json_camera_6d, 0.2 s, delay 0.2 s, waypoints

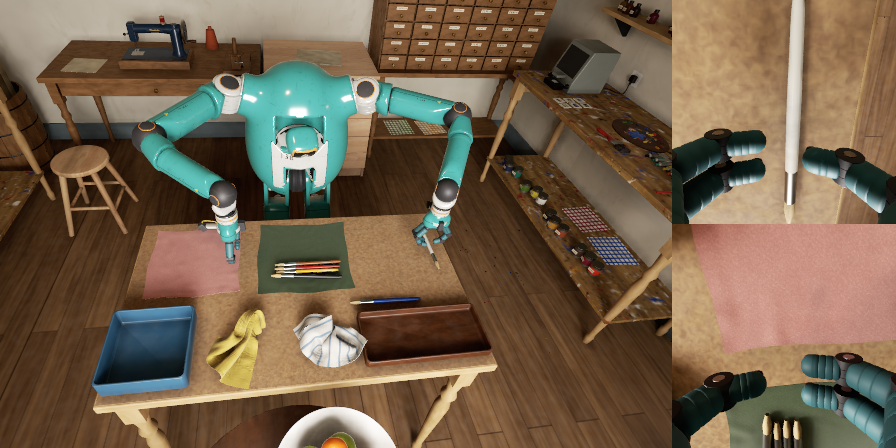R -312 90 1201, -6 72 69, -13 -69 71, 24, tips 0 -21 130, 12 20 131, -12 20 131. L 323 67 1373, -8 73 68, 99 -3 15, 25, tips 0 22 130, 12 -20 131, -12 -21 131. Base. Camera 1000, 7 -72 -69
{"right": {"position": [-0.312, 0.090, 1.201], "rotation": [-0.990, 0.041, -0.136, -0.127, -0.690, 0.712], "gripper": 0.024, "thumb": [0.000, -0.021, 0.130], "index": [0.012, 0.020, 0.131], "middle": [-0.012, 0.020, 0.131]}, "left": {"position": [0.323, 0.067, 1.373], "rotation": [-0.128, -0.684, 0.719, 0.989, -0.032, 0.145], "gripper": 0.025, "thumb": [0.000, 0.022, 0.130], "index": [0.012, -0.020, 0.131], "middle": [-0.012, -0.021, 0.131]}, "base": [0.000, 0.000, 0.000]}

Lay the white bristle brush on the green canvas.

{"right": {"position": [-0.312, 0.091, 1.201], "rotation": [-0.992, 0.032, -0.126, -0.113, -0.691, 0.714], "gripper": 0.024, "thumb": [0.000, -0.021, 0.130], "index": [0.012, 0.019, 0.131], "middle": [-0.012, 0.019, 0.131]}, "left": {"position": [0.333, 0.069, 1.379], "rotation": [-0.162, -0.682, 0.713, 0.984, -0.056, 0.170], "gripper": 0.025, "thumb": [0.000, 0.021, 0.130], "index": [0.012, -0.020, 0.131], "middle": [-0.012, -0.021, 0.131]}, "base": [-0.001, 0.000, 0.000]}
